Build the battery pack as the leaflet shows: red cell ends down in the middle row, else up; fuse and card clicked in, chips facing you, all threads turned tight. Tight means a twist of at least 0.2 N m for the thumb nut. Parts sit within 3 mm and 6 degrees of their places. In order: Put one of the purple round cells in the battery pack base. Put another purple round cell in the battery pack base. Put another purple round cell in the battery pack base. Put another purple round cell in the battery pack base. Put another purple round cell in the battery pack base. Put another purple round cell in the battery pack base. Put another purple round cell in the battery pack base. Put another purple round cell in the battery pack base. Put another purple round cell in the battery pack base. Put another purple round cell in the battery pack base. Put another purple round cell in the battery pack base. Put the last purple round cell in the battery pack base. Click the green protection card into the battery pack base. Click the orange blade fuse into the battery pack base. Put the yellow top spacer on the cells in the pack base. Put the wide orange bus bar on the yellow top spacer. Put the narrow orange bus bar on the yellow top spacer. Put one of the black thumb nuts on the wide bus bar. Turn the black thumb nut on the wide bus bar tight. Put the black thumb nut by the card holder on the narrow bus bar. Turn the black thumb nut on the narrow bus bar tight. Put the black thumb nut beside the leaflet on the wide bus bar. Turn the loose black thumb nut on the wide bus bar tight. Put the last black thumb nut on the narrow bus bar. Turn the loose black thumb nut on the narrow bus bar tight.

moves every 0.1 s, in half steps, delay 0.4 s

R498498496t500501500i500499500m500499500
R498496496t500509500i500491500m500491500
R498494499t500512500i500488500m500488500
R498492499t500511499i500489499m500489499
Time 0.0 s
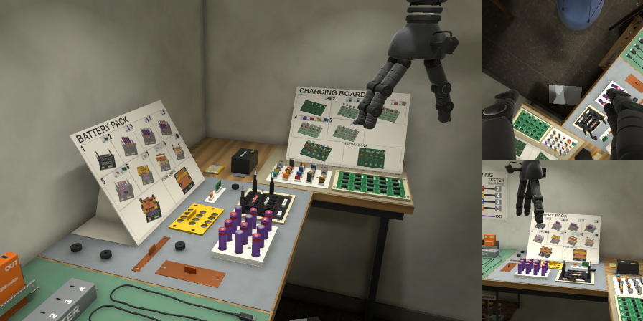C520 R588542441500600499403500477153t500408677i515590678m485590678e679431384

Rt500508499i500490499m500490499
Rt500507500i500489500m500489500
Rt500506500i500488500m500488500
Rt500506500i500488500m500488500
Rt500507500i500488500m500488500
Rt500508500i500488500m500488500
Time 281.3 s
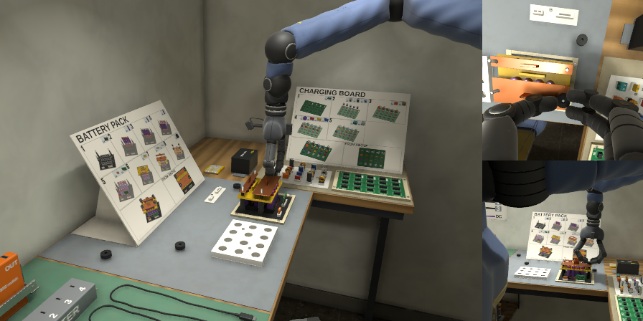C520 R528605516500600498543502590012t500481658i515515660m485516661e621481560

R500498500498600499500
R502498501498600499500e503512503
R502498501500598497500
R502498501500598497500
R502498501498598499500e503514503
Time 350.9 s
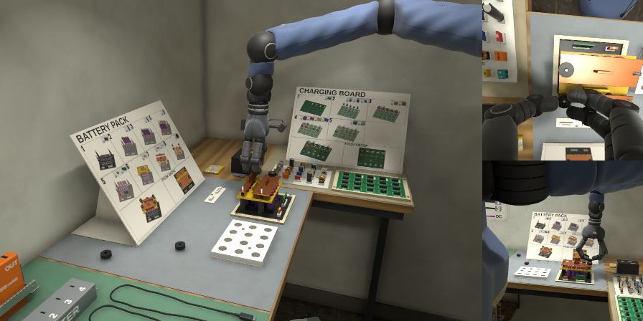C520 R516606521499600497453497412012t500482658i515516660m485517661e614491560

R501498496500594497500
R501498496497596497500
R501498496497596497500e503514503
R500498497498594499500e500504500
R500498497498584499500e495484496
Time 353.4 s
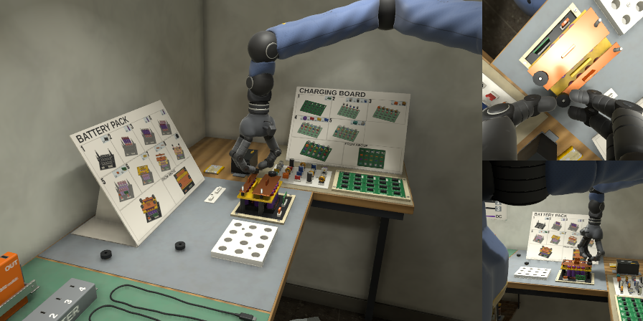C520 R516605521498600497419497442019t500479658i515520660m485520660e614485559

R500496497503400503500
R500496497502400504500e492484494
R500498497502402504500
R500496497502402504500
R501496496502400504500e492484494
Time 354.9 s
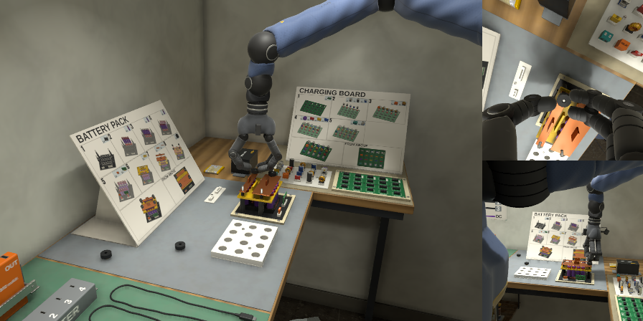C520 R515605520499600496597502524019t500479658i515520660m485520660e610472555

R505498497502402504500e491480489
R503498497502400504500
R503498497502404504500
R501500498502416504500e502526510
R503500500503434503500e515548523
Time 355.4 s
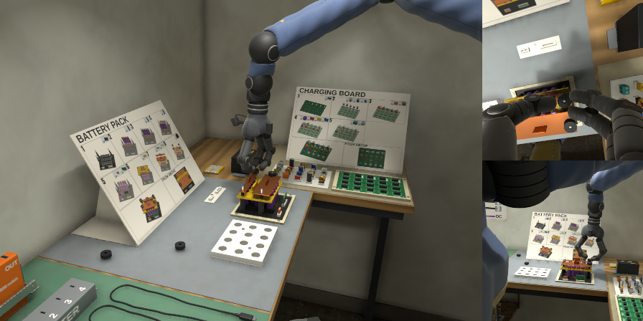C520 R515605520499600496539504592019t500479658i515520660m485520660e609466552

R503500500502464501500
R503496497
hold
R501496496500500500500
hold
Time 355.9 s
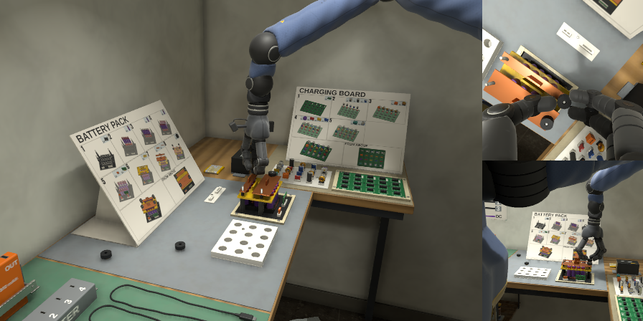C520 R516606520498600496470503595019t500479658i515520660m485520660e609468553

hold
hold
R501496498500508500500t500502500i500498500m500499500e501520506
R501496498500518500500t500505500i500495500m500495500e505528509
R501498498500536500500
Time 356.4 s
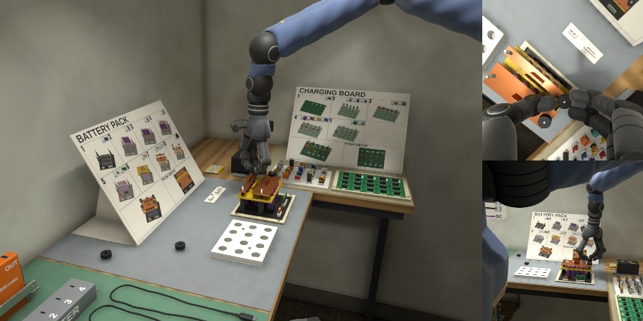C520 R516606520499600496465503594019t500479658i515520660m485520660e609469554

R500496497500554497500t500504500i500495500m500495500
R500496497498576496500t500499500i500499500m500499500
R500498497498592496500t500500499i500498498m500498498
R500498497498598496500t500502498i500497498m500496498e502522507
R500498497498600496500t500504498i500496498m500495498
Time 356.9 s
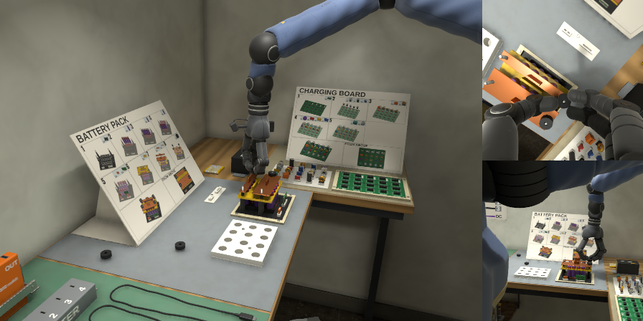C520 R516606520498600496484504599012t500482658i515516661m485517660e611473555

R500498497498598496500e499518504
R500496497498600496500t500505498m500494497
R501498498500598497500
R501498498500600497500i500495498e503520505
R501498498498600496500
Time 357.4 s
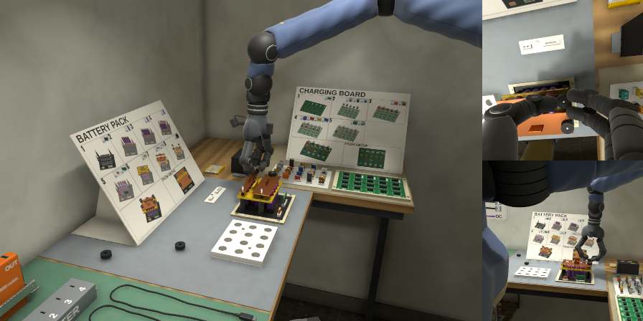C520 R515606520499600496564504577012t500482658i515516660m485517661e611478557

R501498498497600497500
R501498498498598496500e503520505
R501498498498600496500
R501498498498598496500e500516503
R503498497497598497500
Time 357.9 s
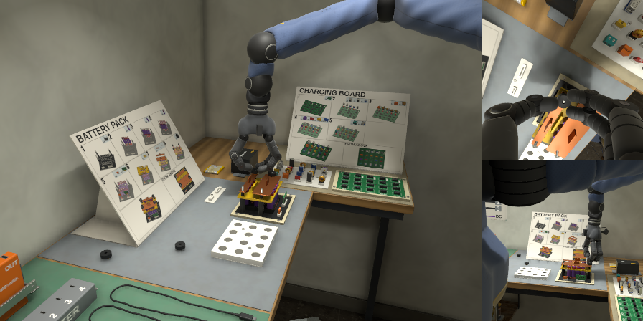C520 R515606521499600496600501496012t500482658i515516660m485517661e613483558

R503498497498600496500e502516504
R503498497497600495500
R503498497495600496500
R503498497497600497500e505518504
R503498497498600496500
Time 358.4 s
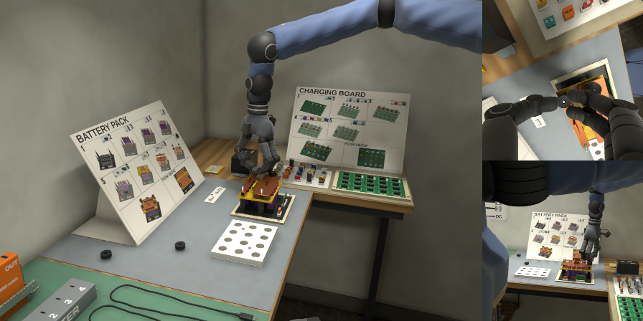C520 R515606521498600496557498418012t500482658i515516661m485517661e614487559

R503498497498598496500e497512500
R503498497497598497500
R503498497497596497500
R503498497498594496500e499516502
R501498496497594495500
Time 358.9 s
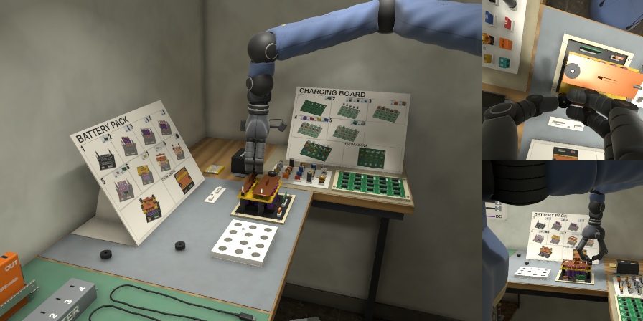C520 R516606521499600496469496405012t500482658i515516661m485517661e614490560

R501498496497594497500e502512501
R501498496497594497500
R501498496498594496500
R501498496498596496500e499516502
R501498496497594497500e500506500
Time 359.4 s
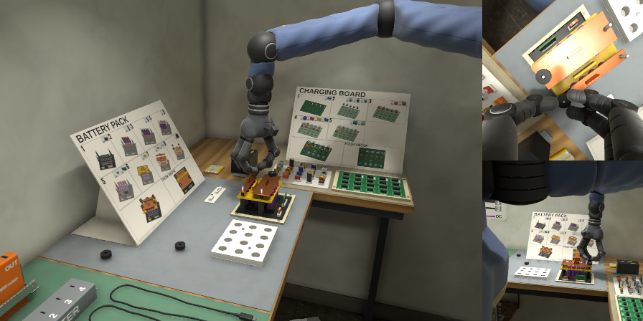C520 R516606521499600496407497464012t500482658i515516661m485517660e615493561

R501498496497584497500e501480498
R501498496498570499500e498472496
R503498497500542497500
hold
R501498498500502500500
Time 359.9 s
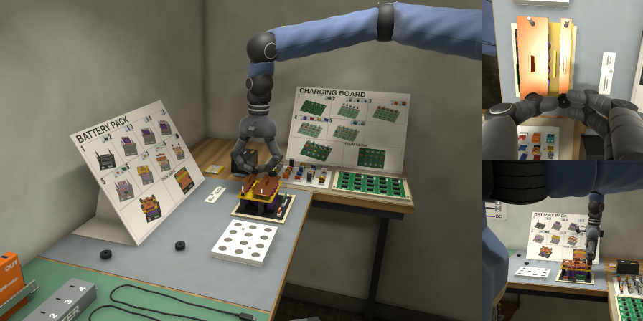C520 R516606520499600496412501548012t500482658i515516661m485517660e615494561

hold
Rt500504499i500497498m500495498
R501498498502492501500t500501499i500499499m500498499
R501498498502482501500t500499500i500501500m500501500
R501496498502464501500t500498500i500502500m500503500
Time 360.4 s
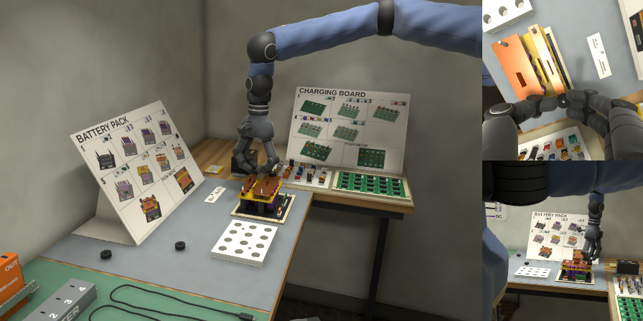C520 R516606520499600496428502569012t500482658i515515661m485517660e615491560

R501494498500444503500t500496500i500504500m500504500e497492497
R501494498502424504500t500497500i500504500
R501492498502410504500t500499500
R503494497502404504500e497490497
R501496498502404504500
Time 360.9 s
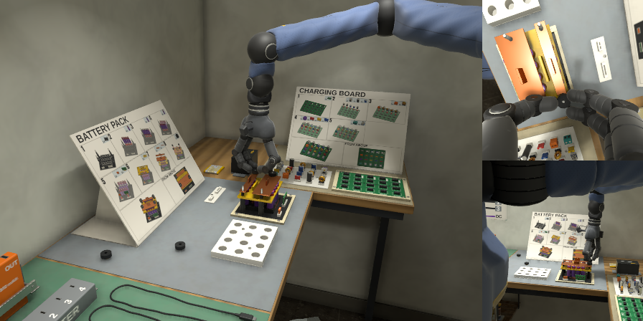C520 R516606520499600496416501554015t500480658i515517661m485518660e615490560

R500496500502404504500i500500499
R500496500503404503500e497488497
R500496497505402504500
R500496497503402505500e494486495
R500496500502404504500
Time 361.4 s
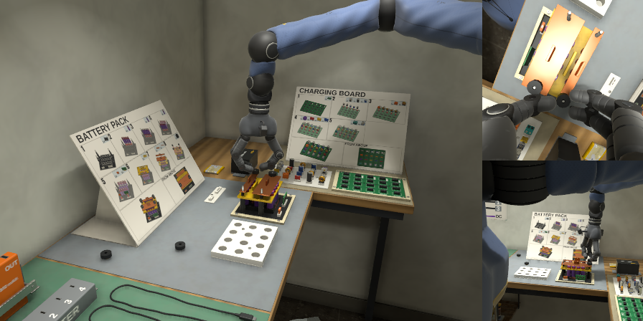C520 R516605520498600496404497473020t500478658i515520661m485520660e615488560

R500496500502402504500
R500498497502404504500e495488496
R500496497503402505500
R500496497505404504500
R501498496503404503500e490486494
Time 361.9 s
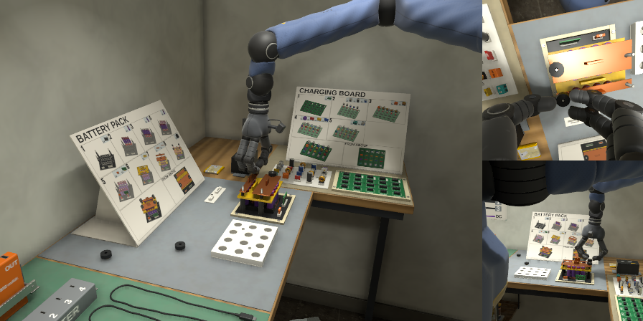C520 R516605521499600496462496408019t500478658i515520660m485520660e614484559

R498496496502404504500
R498494496502402504500e494484495
R503498497503404503500
R500498497503404505500e491486492
R500498497503402505500
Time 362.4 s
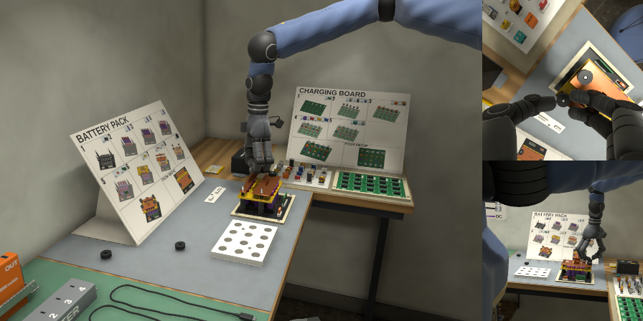C520 R515605521499600496549497413019t500478658i515520660m485520660e612479557

R501496496502406504500
R501498496502416504500e502524507
R501498496502434504500e507548514
R504500498502464501500
hold
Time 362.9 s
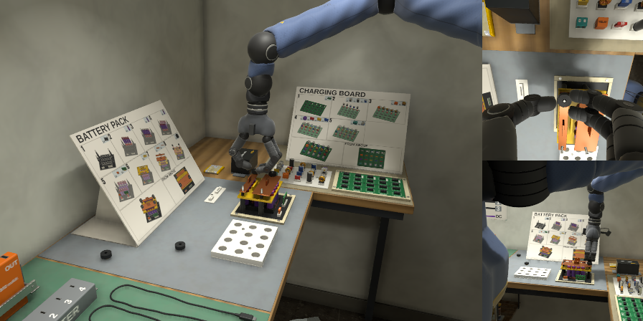C520 R515605520499600496599501484019t500478658i515520660m485520660e611475556

hold
hold
R501496498500508500500t500505500i500495500m500495500
R501496498498518499500
R501496498498536499500i500495500m500495500
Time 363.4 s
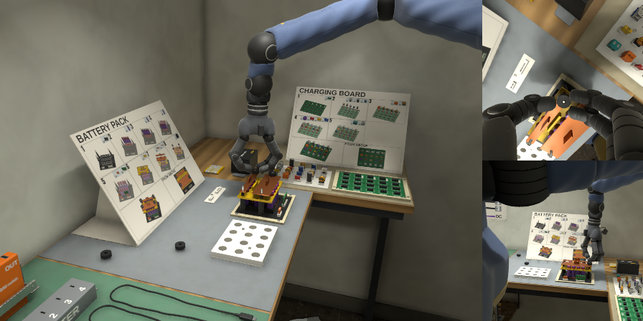C520 R515606520498600496597502523019t500478658i515520660m485520660e612480557

R500496497498554499500t500500501i500501500m500495500
R501498498500568497500t500500499i500499499m500499499
R501498498500574497500t500502498i500498498m500498498
R501498498500578497500t500505497i500496498m500496497e500514503
R501498498498578496500t500505497
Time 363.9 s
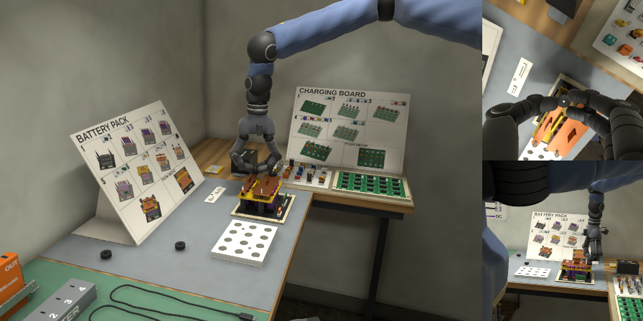C520 R515605520498600496600502504012t500482659i515516660m485516661e613482558

R501496498497578497500i500495498
R503496500497578497500e505514504
R503496500500578497500
R501496498500578497500
R503496497498578496500e505512504
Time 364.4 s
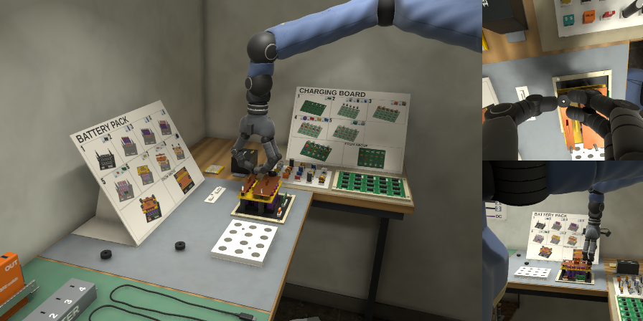C520 R515606521499600496579499439013t500482658i515517660m485516660e613486559

R504496498497578497500
R503496497498578496500
R503496497498578496500e500512503
R501496496498578496500i500497499m500493497
R500496497498574499500
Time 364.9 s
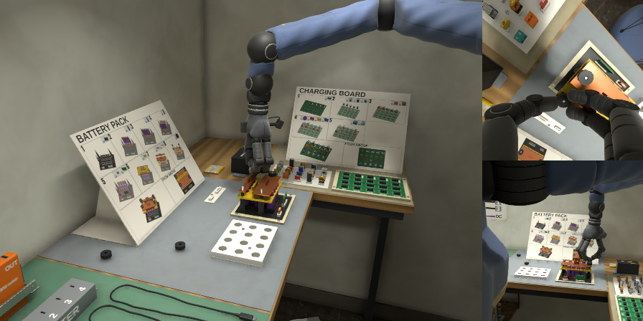C520 R515606521498600496518496402013t500482658i515516660m485517660e614488560

R500498497498556499500t500505498m500491496
R498496499498538499500
R498496499498528499500e494502498
R501496498500500500500
hold
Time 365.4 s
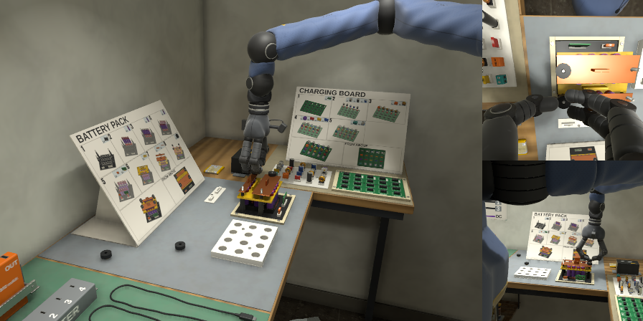C520 R516606521498600496451496413011t500482658i515512659m485519661e615491561

hold
hold
hold
Ri500502501
R500496497t500502499i500501500m500496498
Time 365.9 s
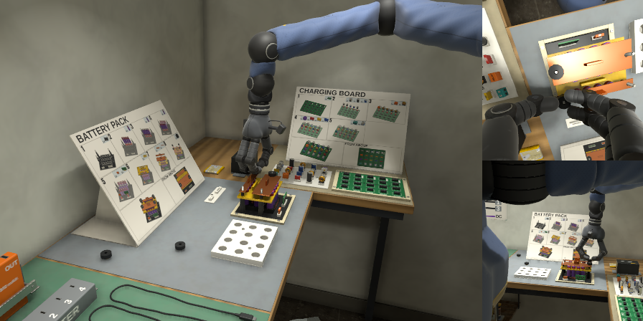C520 R516606520498600496443495418010t500483658i515512659m485519661e615491561

Rt500499500i500501500m500501500
Rt500498500i500502500m500502500e498494499
Rt500497500i500503500m500503500
R500496497t500497500i500504500m500503500
Rm500501500
Ri500504501
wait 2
Ri500504501e498492499
